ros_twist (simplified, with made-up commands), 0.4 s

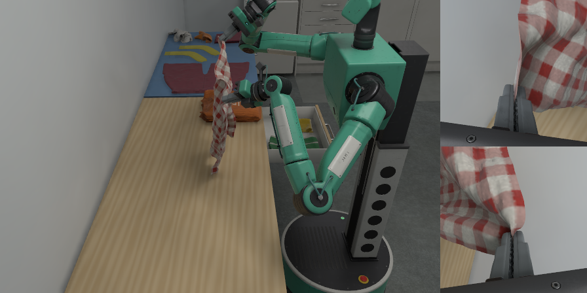R 576 -74 1388, 77 18 -62, 51 42 75, 2. L 564 184 1257, 81 -42 -42, -57 -38 -72, 2. Base. Camera 548 1412 1896, 3 -82 -57, -100 -2 -3

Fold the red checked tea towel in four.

right_twist: {linear: {x: -0.071, y: -0.018, z: -0.048}, angular: {x: 0.13, y: 0.09, z: 0.03}}
right_gripper: {position: 0.000}
left_twist: {linear: {x: -0.058, y: 0.042, z: 0.067}, angular: {x: 0.50, y: -0.02, z: -0.06}}
left_gripper: {position: 0.003}
cmd_vel: {linear: {x: 0.000, y: 0.000}, angular: {z: 0.000}}
